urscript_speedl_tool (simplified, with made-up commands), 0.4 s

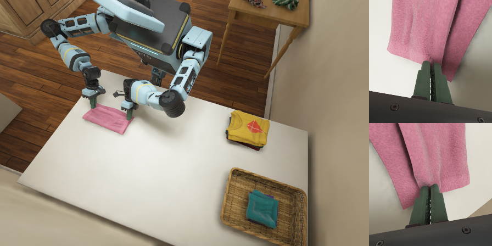R -508 940 593, -18 85 -49, -29 -52 -80, 4. L -282 939 517, -19 85 -49, 29 52 80, 4. Base. Camera 969, 4 88 46, 100 -5 0

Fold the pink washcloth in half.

right: speedl(in_tool([0.000, -0.013, -0.006, 0.00, 0.00, 0.00]), a=5)
right: rq_move(252)
left: speedl(in_tool([0.000, 0.012, -0.002, 0.00, 0.00, 0.00]), a=5)
left: rq_move(243)
set_base([0.000, 0.000, 0.000])
